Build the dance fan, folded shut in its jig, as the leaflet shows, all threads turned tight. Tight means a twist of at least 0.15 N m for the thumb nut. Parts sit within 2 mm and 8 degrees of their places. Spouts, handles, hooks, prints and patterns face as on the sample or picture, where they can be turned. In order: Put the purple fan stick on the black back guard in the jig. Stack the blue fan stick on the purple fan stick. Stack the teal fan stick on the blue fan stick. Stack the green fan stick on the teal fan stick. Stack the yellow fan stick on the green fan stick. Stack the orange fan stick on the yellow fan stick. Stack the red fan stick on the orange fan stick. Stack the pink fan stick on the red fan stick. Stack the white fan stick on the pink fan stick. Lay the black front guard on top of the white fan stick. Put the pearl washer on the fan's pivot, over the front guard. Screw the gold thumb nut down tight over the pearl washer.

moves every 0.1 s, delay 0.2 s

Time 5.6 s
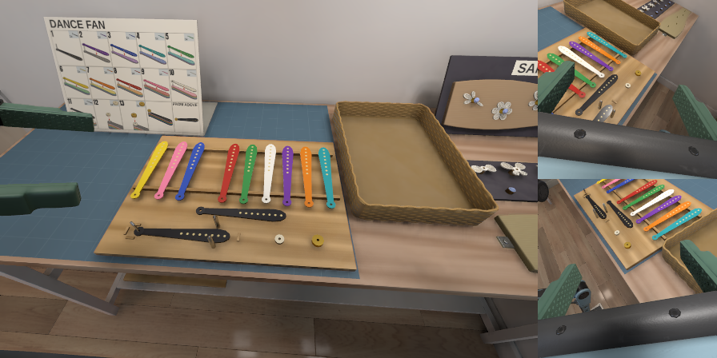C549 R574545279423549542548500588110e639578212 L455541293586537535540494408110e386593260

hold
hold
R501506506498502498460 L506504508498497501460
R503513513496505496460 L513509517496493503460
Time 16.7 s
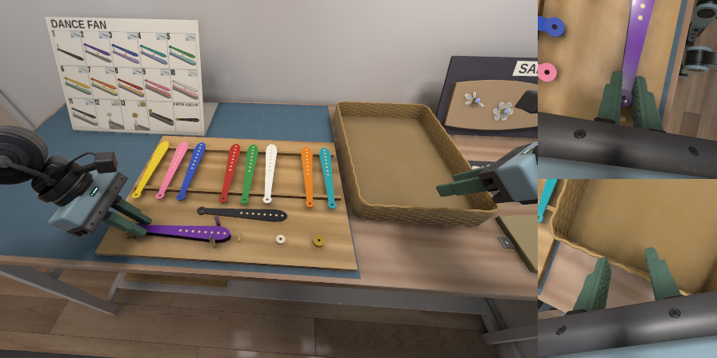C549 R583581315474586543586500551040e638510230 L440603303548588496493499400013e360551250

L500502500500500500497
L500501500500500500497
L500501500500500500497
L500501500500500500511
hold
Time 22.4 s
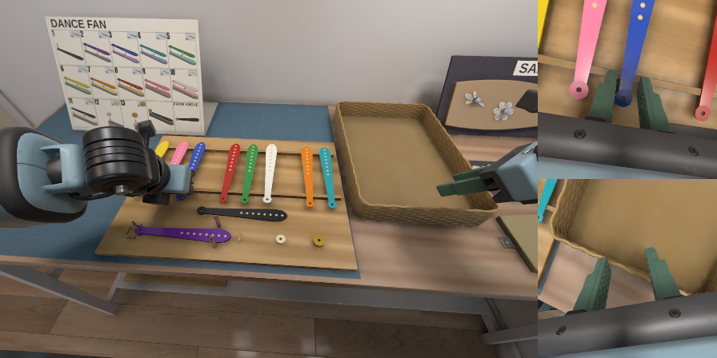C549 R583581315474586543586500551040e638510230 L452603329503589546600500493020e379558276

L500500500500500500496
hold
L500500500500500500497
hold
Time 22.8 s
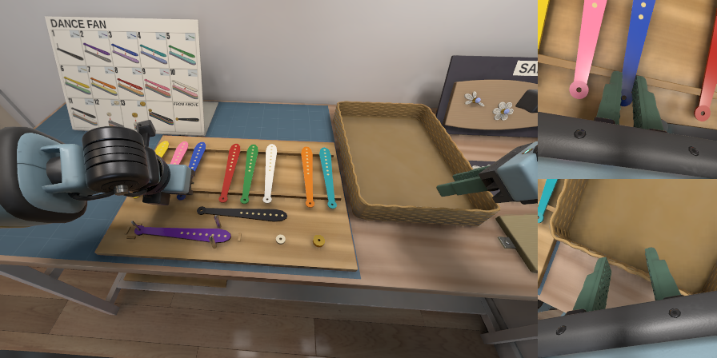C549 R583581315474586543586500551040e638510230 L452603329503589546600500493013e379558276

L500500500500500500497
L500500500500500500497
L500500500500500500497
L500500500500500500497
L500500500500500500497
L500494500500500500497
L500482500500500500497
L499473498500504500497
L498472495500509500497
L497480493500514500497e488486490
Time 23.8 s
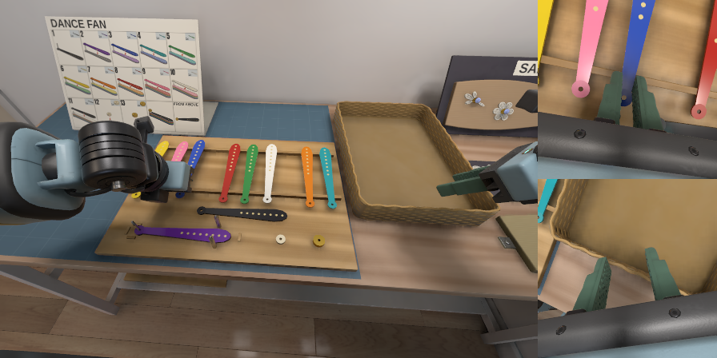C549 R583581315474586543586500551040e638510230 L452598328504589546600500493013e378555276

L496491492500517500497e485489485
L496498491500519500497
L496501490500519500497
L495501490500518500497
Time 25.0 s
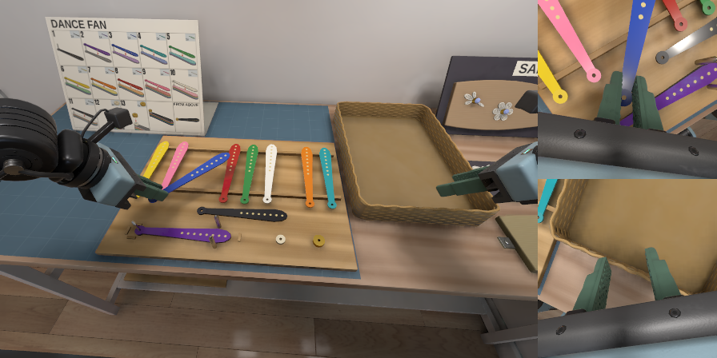C549 R583581315474586543586500551040e638510230 L447592316536589530564500423013e363549256

L495500490500518500497
L495500489500519500497
L494501489500519500497
L494501489500519500497
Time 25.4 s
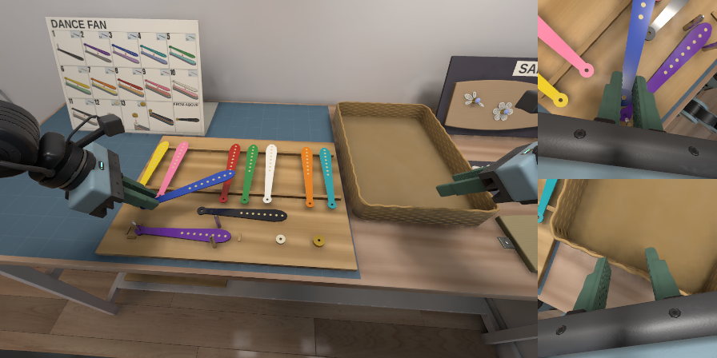C549 R583581315474586543586500551040e638510230 L445592311543589517536500407013e361549253

L494500489500519500497
L494500489500518500497
L494501490500518500497
L496504492500515500497e500496501
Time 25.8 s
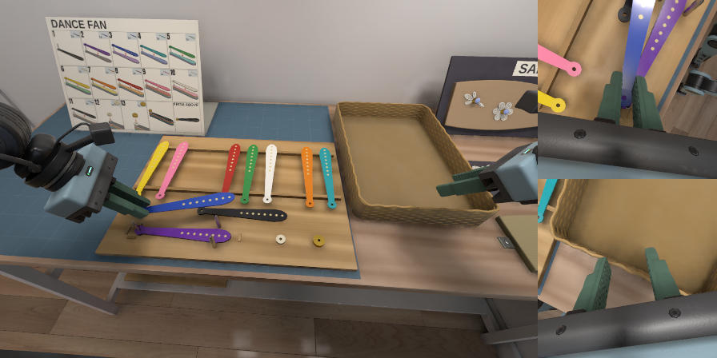C549 R583581315474586543586500551040e638510230 L442592307546588506512500401013e360549251

L497509495500509500497e500499500
L498510498500504500497
L499506499500501500497
L500501500500500500497
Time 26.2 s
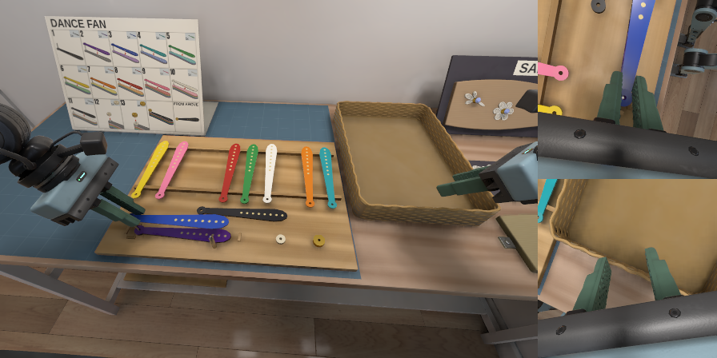C549 R583581315474586543586500551040e638510230 L440594304547588497493500400013e360548250

L500500500500500500497
L500500500500500500497
L500501500500499500497
L500502500500499500497
L500504500500500500497
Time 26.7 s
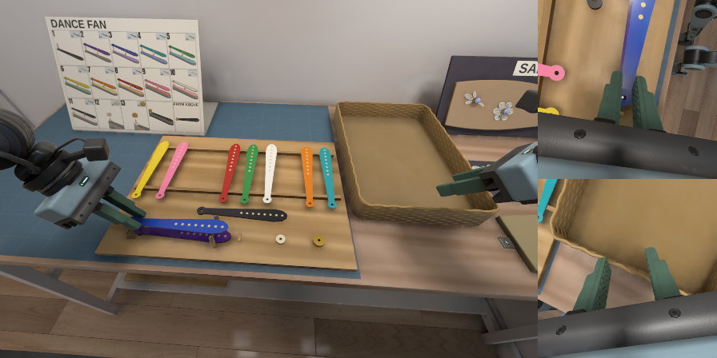C549 R583581315474586543586500551040e638510230 L440595303547588496493500400013e360549250

L500505500500501500497
L500508500500500501497
L500513500500500501497
L500515500499500500500
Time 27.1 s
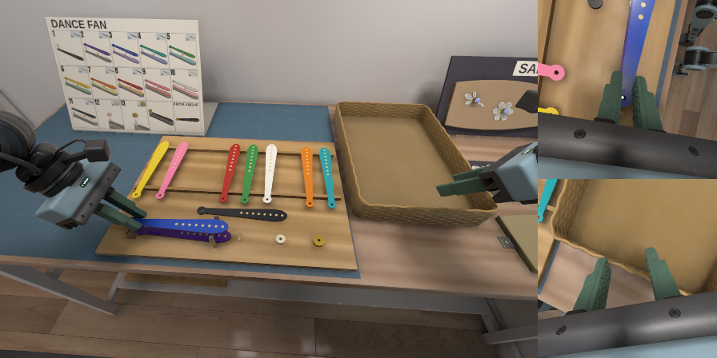C549 R583581315474586543586500551040e638510231 L440596304547588497493500400013e360549250

hold
hold
hold
hold
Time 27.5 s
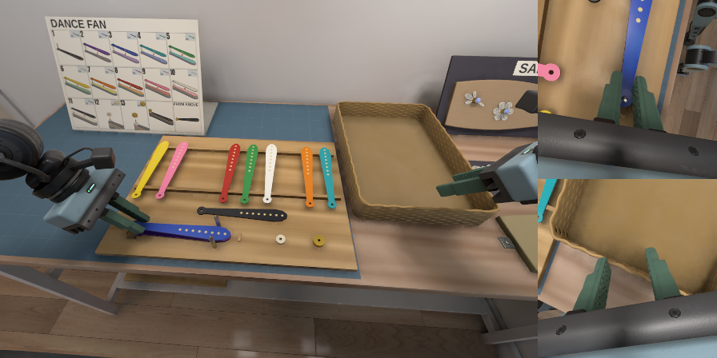C549 R583581315474586543586500551040e638510230 L440600303547588497493500400013e361550250

L500500500
L500503500
L500508500
L500510500
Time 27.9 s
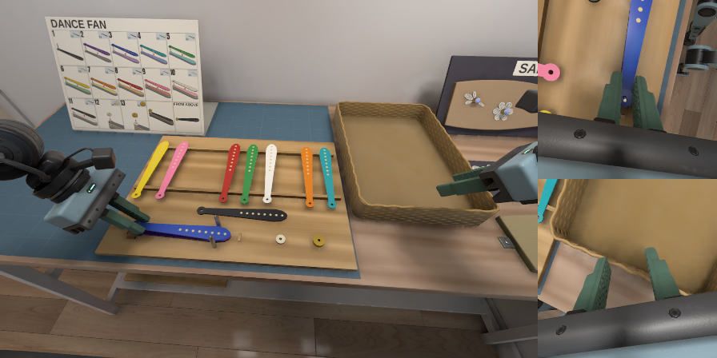C549 R583581315474586543586500551040e638510230 L440600303547588497493500400013e360550250

L500510500
L500507500
hold
hold
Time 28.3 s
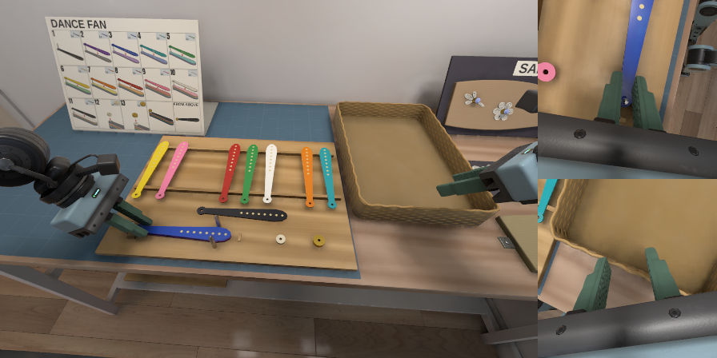C549 R583581315474586543586500551040e638510230 L440604303547588497493500400013e361551250

L500502500500500501511
hold
hold
hold
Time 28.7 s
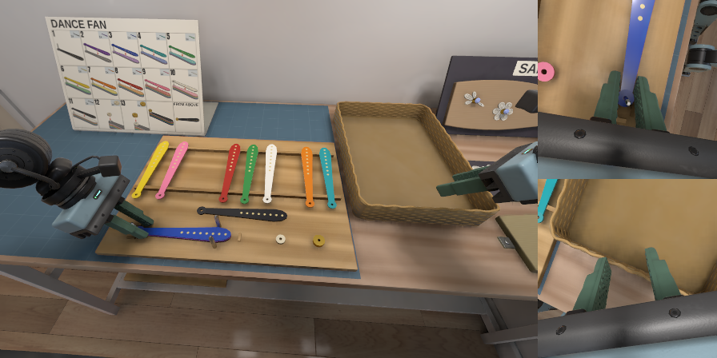C549 R583581315474586543586500551040e638510230 L440604303546589497493500400024e361551250

hold
hold
L500487500
L501476500
L511472502500495499500
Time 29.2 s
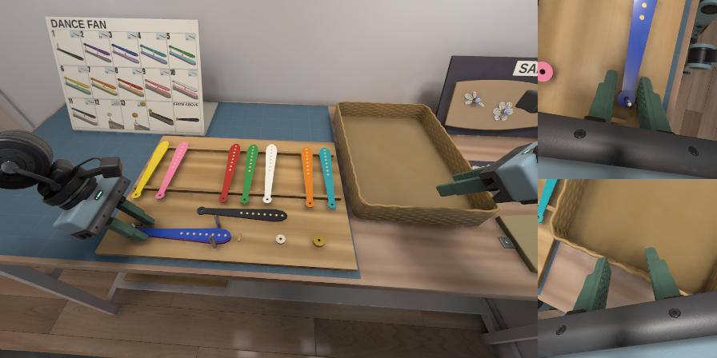C549 R583581315474586543586500551040e638510230 L440604303546589496493500400024e361550250

L522475504500490499500
L531485507500486500500
L538495508500483500500e513502526
L541500508500481499500e517503529
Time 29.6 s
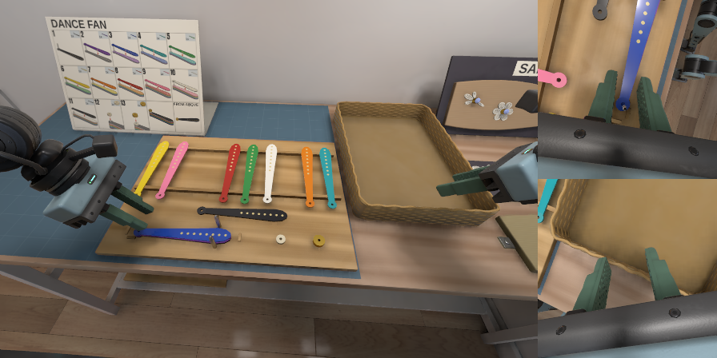C549 R583581315474586543586500551040e638510230 L447592305547588502504500400024e363550256

L539500508501481499500e521505530
L539500508501482499500e523506531
L539500509500482499500
L539500508500481500500
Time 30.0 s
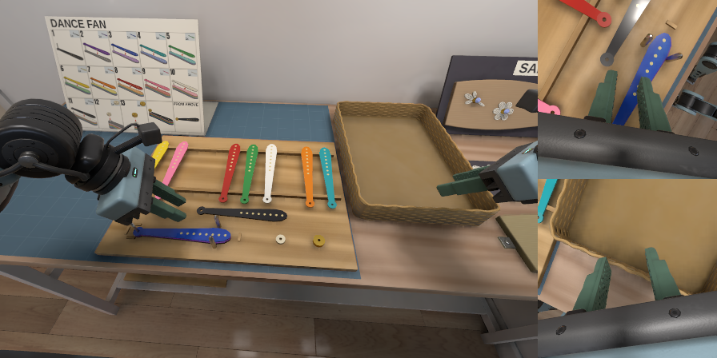C549 R583581315474586543586500551040e638510230 L465592309545588515531501405024e372552269

L539500508500481500500
L538500508500481499500
L539500508501481499500
L538500508501481500500
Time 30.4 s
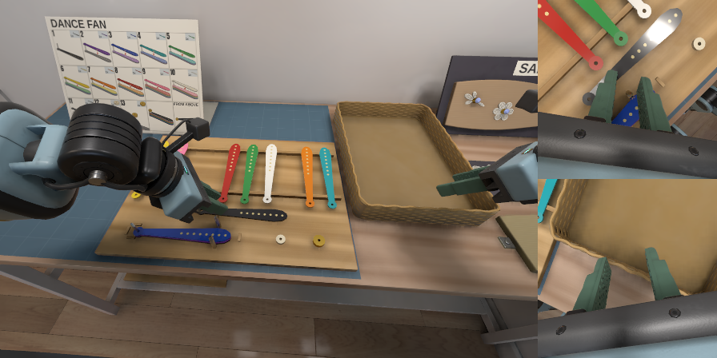C549 R583581315474586543586500551040e638510230 L484592313538588529559501419024e388555284

L538500508500481499500e548501525
L538500508500481499500e549499522
L538500508501482500500e551500518
L538500507501482500500e553501514
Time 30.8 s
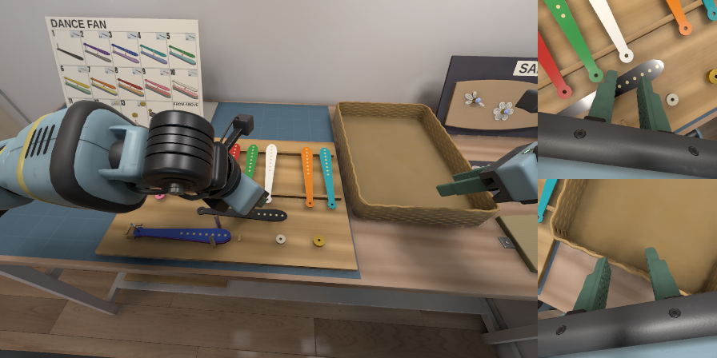C549 R583581315474586543586500551040e638510230 L499592316530587538577501437024e409555296

L538500507500481499500e553498511
L538500507500481499500e553499507
L538499507501482499500
L537500506501483500500
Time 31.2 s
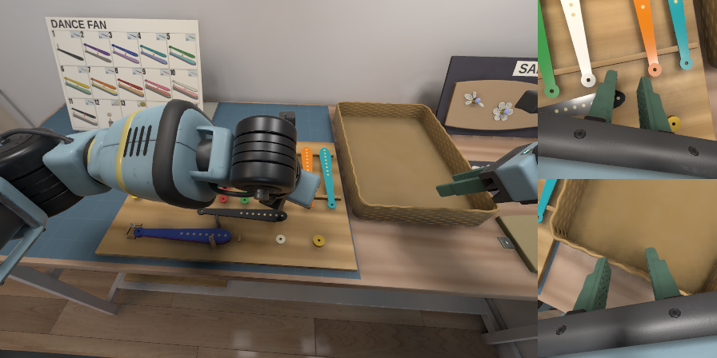C549 R583581315474587543586500551040e638510230 L516592319519587545592500461024e433555301

L535500506501483500500
L528500505501486499500
L519500503500491499500
L509500502500495500500
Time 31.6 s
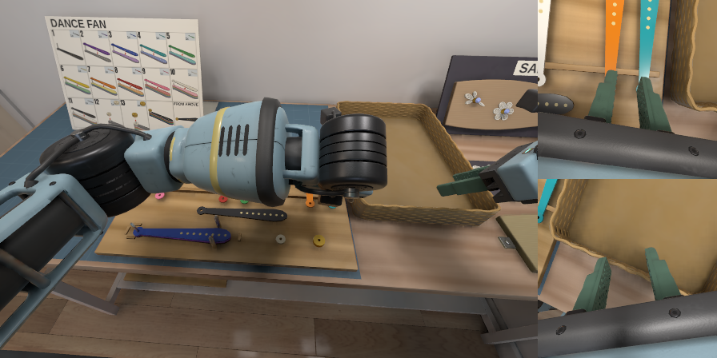C549 R583581315474586543586500551040e638510230 L532592322506587550599501487024e453554299

L503499501
hold
hold
L500508501
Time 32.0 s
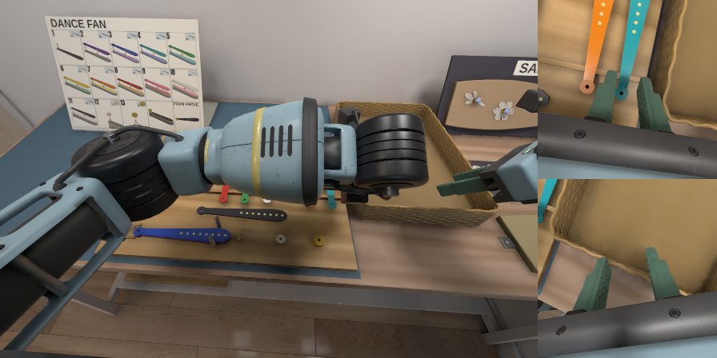C549 R583581315474586543586500551040e638510230 L536592323503587550600501493024e457554299

L500516501
L500520501
L500520501
L500517501
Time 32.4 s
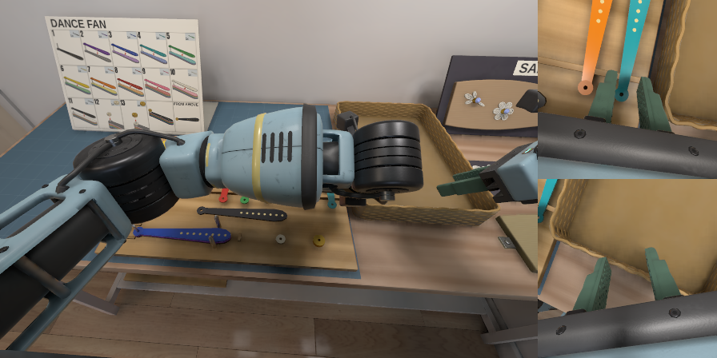C549 R583581315474586543586500551040e638510230 L536596323503586550600500493024e457557298

L500512500
L500506500
hold
hold
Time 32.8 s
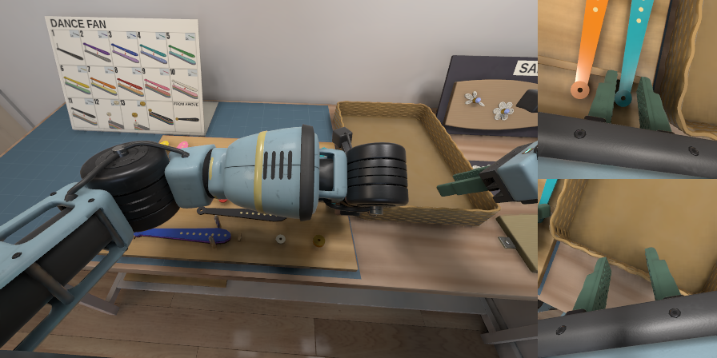C549 R583581315474586543586500551040e638510230 L536602323503586550600500493024e457560298

L500500500500500500496
hold
L500500500500500500496
hold
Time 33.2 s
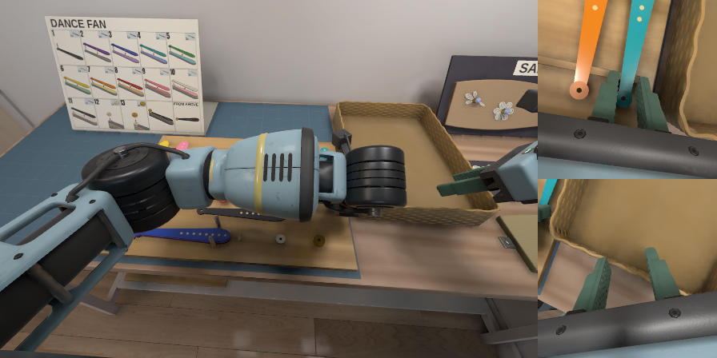C549 R583581315474586543586500551040e638510230 L536603323503586550600500493016e457560298

L500500500500500500496
hold
L500500500500500500497
hold
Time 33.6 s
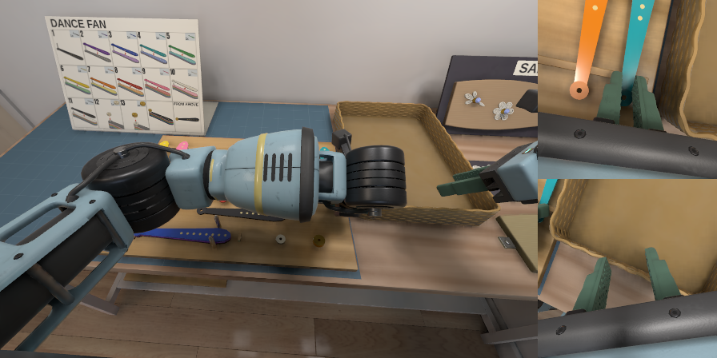C549 R583581315474586543586500551040e638510230 L536603323503586550600500493013e457560298

L500500500500500500497
L500500500500500500497
L500500500500500500497
L500500500500500500497
L500500500500500500497
L500498500500500500497
L500487500500500500497
L498476499500501500497
L487474497500507500497
L475477496500512500497
L466486495500516500497
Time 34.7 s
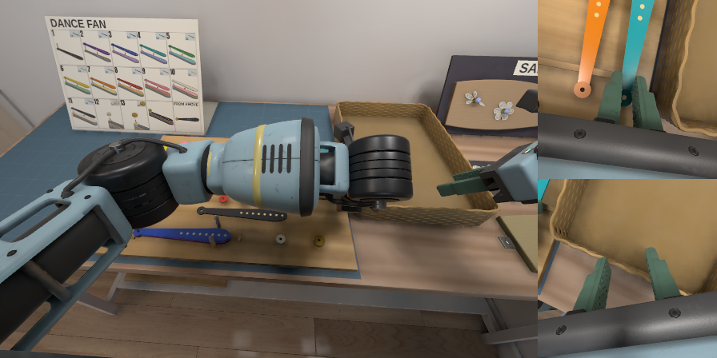C549 R583581315474586543586500551040e638510230 L535596323504586550600500491013e453556299

L463496493500518500497
L461501493500519500497
L461501493500519500497
L461501492500518500497
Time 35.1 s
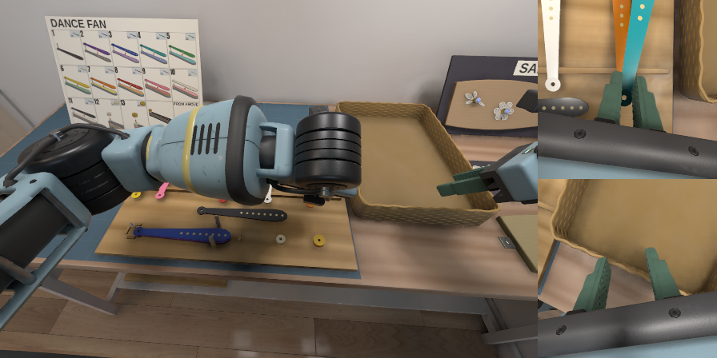C549 R583581315474586543586500551040e638510230 L520591320517586548594500467013e431556301

L461501492500518500497e445497487
L462501492499519501497
L462500493499519501497
L461501492500519500497
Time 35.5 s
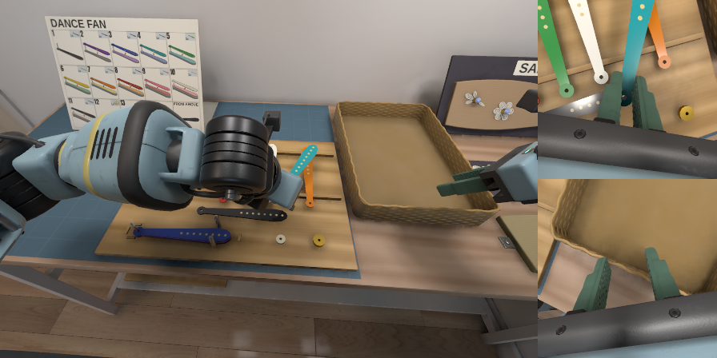C549 R583581315474586543586500552040e638510230 L502591317530586541581500441013e407555295

L461501492500519500497
L461500492500519500497
L461500492500518500497
L460501492500518500497
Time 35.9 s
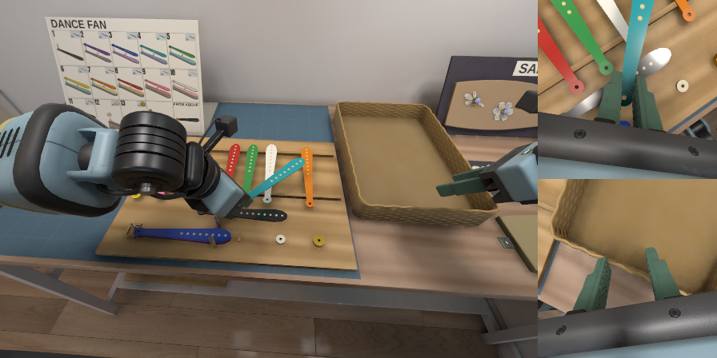C549 R583581315474586543586500551040e638510230 L485592313540586531561500420013e385555283

L460501491500519500497e465490464
L461500491500519500497
L461500492500519500497
L460500492500520500497
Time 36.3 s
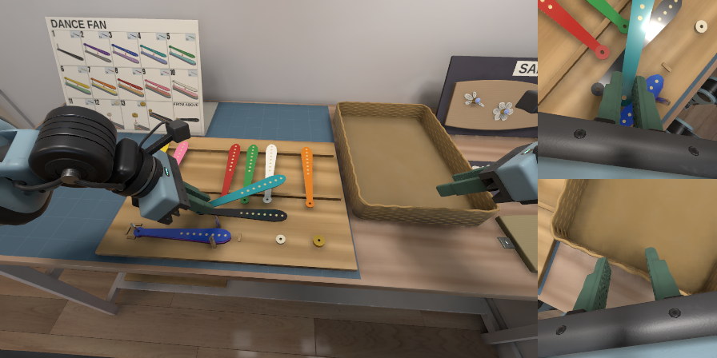C549 R583581315474586543586500551040e638510230 L466592309548586517533500406013e370551267

L459501491500520501497
L461500491500518501497
L464502492500517500497
L475507495500512500497
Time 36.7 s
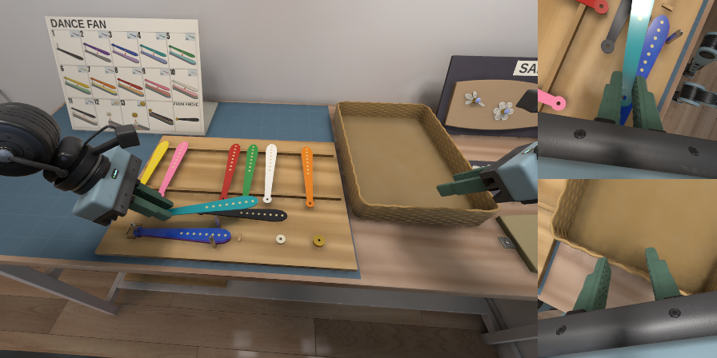C549 R583581315474586543586500551040e638510230 L450592306550586504508500400013e362549253

L488511498500506501497
L495509499500503501497
hold
hold
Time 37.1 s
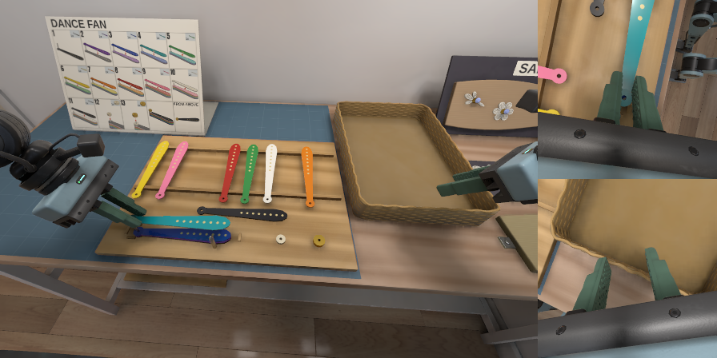C549 R583581315474586543586500551040e638510230 L441595303550586497493500400013e360548249

hold
L501498491
L502495482
L501494479
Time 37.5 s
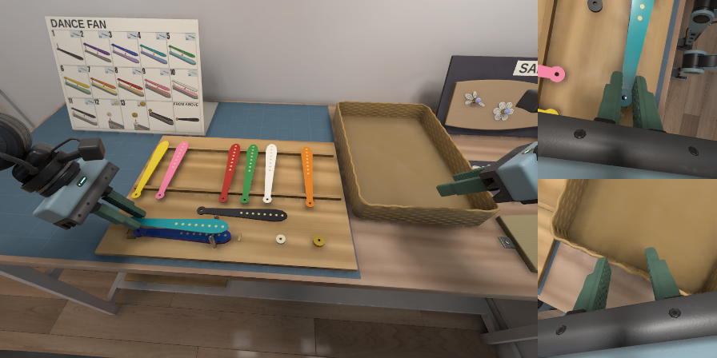C549 R583581315474586543586500551040e638510230 L441595302550587496493500400013e359548248

L501495481
L501497489
hold
L500500500
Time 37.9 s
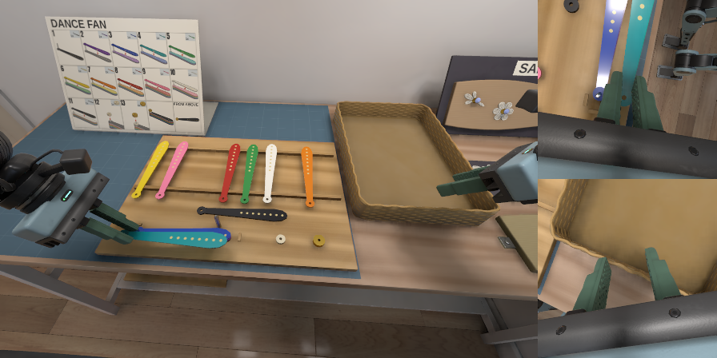C549 R583581315474586543586500551040e638510230 L441593295550587497493501400013e358546243

hold
L500500501
L499500506
L499501513
L499502518
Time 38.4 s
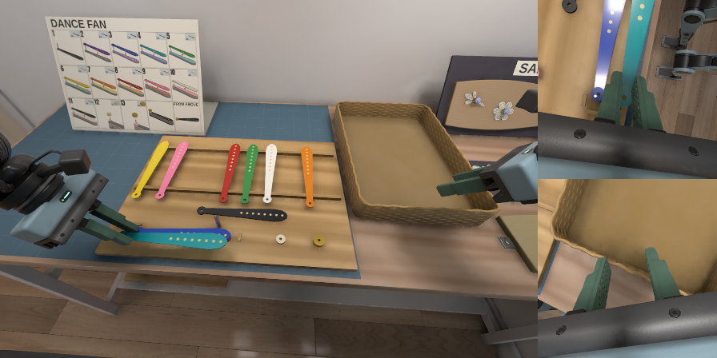C549 R583581315474586543586500551040e638510230 L441593296550587497493500400013e358546244

L499503518
L499505512
L500507506e500499502
hold
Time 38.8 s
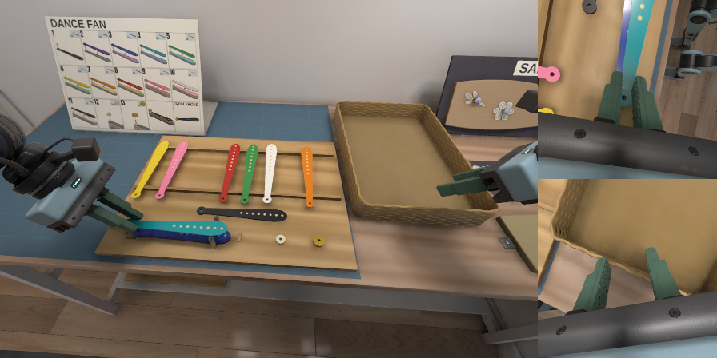C549 R583581315474586543586500551040e638510230 L440594302550587496493500400013e360548248

hold
hold
L499501499
L499502499
L499503499
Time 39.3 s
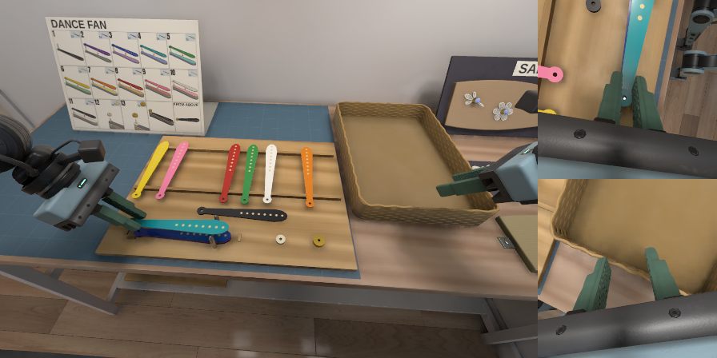C549 R583581315474586543586500551040e638510230 L440596303550587497493500400013e360548249

L500504500
L500503500500500500497
hold
hold
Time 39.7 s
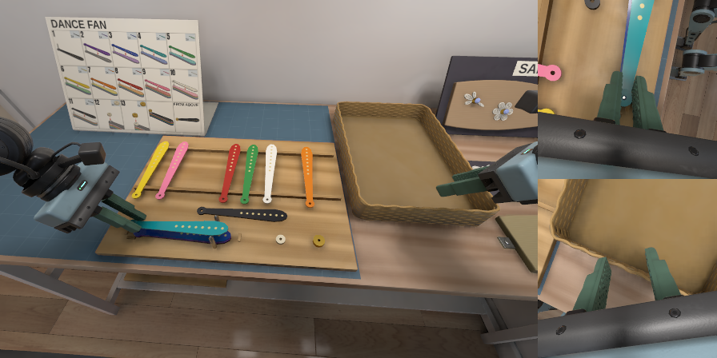C549 R583581315474586543586500551040e638510230 L440597303550586497493500400013e360548248

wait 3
L500503500
L500505500
L500506500
L500506500
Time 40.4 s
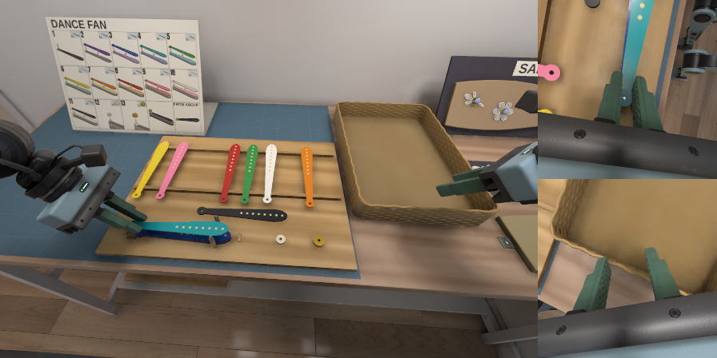C549 R583581315474586543586500551040e638510230 L440598303550587497493500400013e360549248

L500504499
hold
hold
L500505500
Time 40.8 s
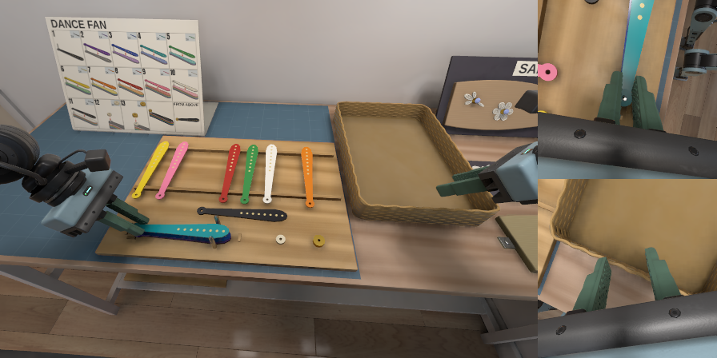C549 R583581315474586543586500551040e638510230 L440600303550586497493500400013e360549248

L500509500
L500509500
L500507500
hold
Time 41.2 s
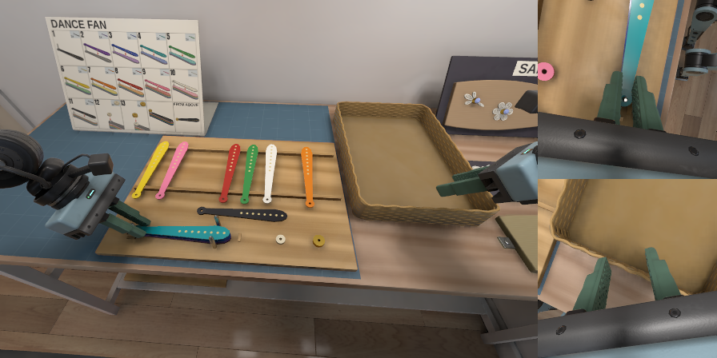C549 R583581315474586543586500551040e638510230 L440603303550586497493500400013e360550248

hold
hold
L500501500500500500511
L500500500
hold
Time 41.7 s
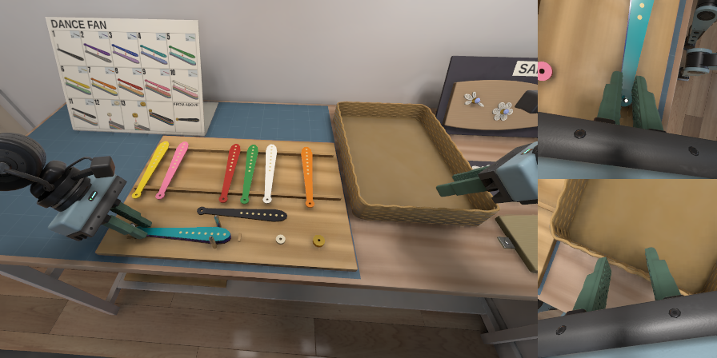C549 R583581315474586543586500551040e638510230 L440603303550586497493501400019e360550248

hold
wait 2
L500488500
L501477500
L506474503500495500500
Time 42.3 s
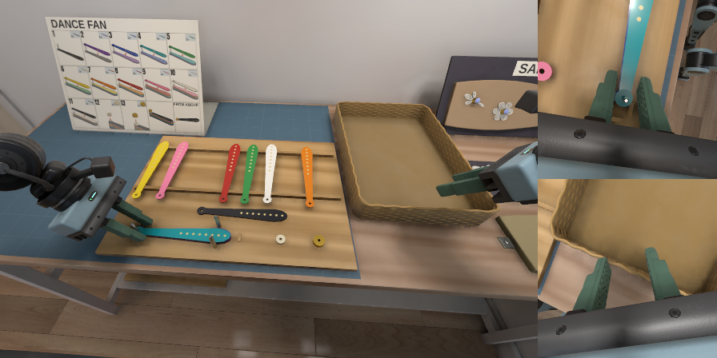C549 R583581315474586543586500551040e638510230 L440603303550586497493500400024e360549248

L512478506499489500500
L517487509499484500500
L520496510500482500500
L521500510500482500500
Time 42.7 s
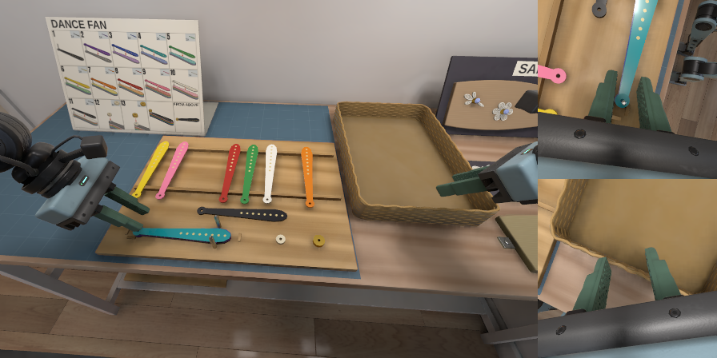C549 R583581315474586543586500551040e638510230 L445592305550587504508500400024e361548251

L520500510499482500500
L519500511499482500500e508499517
L520500511500481500500e509500518
L520500510500481500500
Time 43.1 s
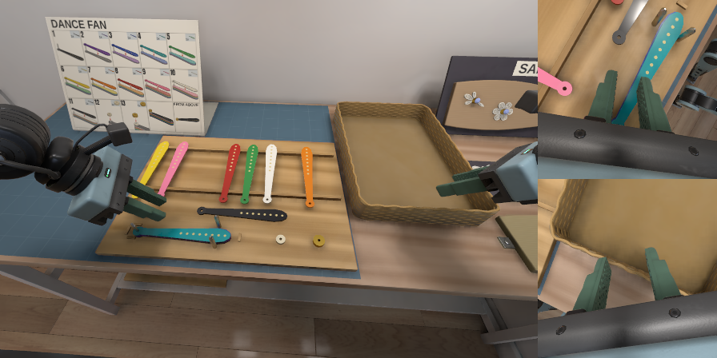C549 R583581315474586543586500551040e638510230 L454592310547587517535499406024e364549258

L519500510500482500500
L519500510499482501500
L519500510499481501500
L519500510500481500500
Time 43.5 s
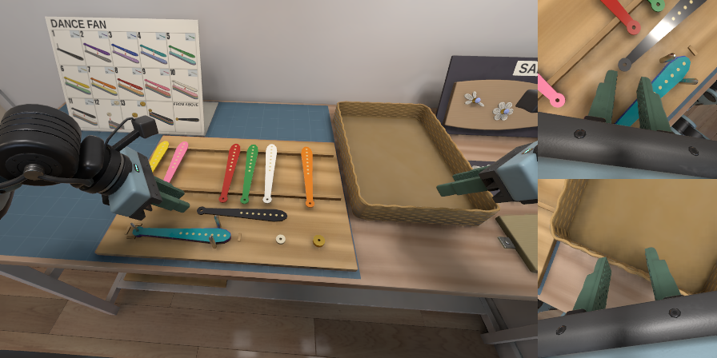C549 R583581315474586543586500551040e638510230 L461592314541587527556499417024e370551268

L519500509500482500500
L519500509500481500500
L519500510500481500500
L518500509499482500500
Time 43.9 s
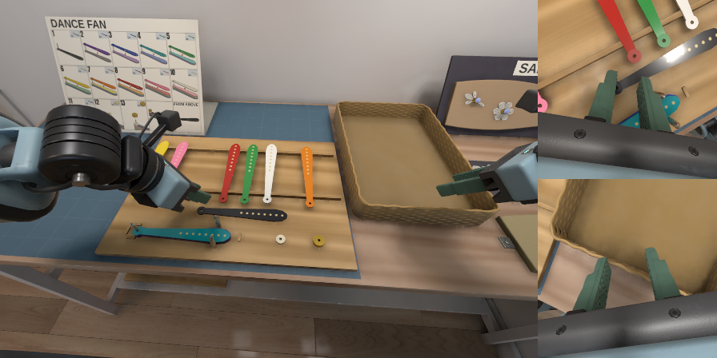C549 R583581315474586543586500551040e638510230 L470592318531587537577499437024e380553279

L518500509499482500500e529499522
L519500509500481501500
L519500509500481501500
L518500508500482500500
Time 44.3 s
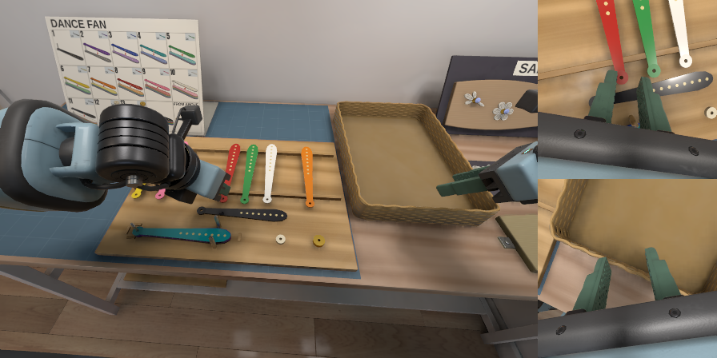C549 R583581315474586543586500551040e638510230 L479592323517588545593500464024e394554289

L517499508500483500500
L514500506500486500500
L510500504500491500500
L504500502500496500500
